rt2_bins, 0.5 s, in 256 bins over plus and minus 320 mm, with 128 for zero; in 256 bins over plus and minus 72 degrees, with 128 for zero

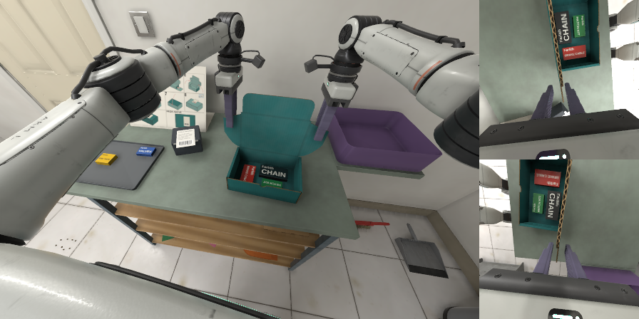R 618 -130 186, -8 -1 -100, 100 0 -8, 30. L 619 167 186, -8 0 -100, -100 0 8, 30. Base. Head 14 47. Camera 147 19 512, 66 16 -73, 24 -97 0

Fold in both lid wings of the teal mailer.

0 128 128 128 128 127 128 254 128 128 128 128 128 128 254 128 128 128 128 128
